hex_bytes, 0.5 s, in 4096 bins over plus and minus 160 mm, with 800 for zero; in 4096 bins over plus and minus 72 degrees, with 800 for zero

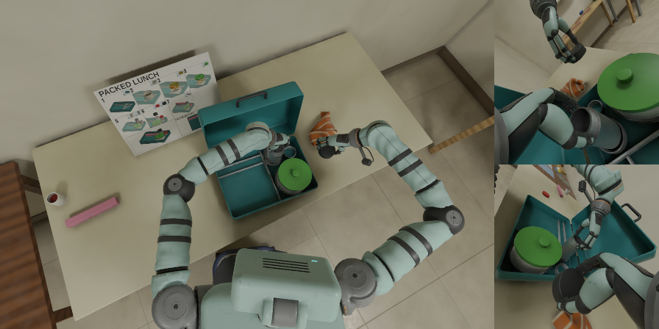R 344 881 359, 0 100 0, -95 0 32, 53, tips 14 9 105, 17 75 107, 4 74 105. L 161 918 379, 1 100 1, -90 1 -44, 43, tips 13 -11 104, 18 -66 105, 3 -66 105. Base. Camera 1823, 5 95 32, 100 -5 0

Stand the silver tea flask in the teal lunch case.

80080080080080080088C800800800800800800800800800805803899800800800A74800800800800800800800800800800800800
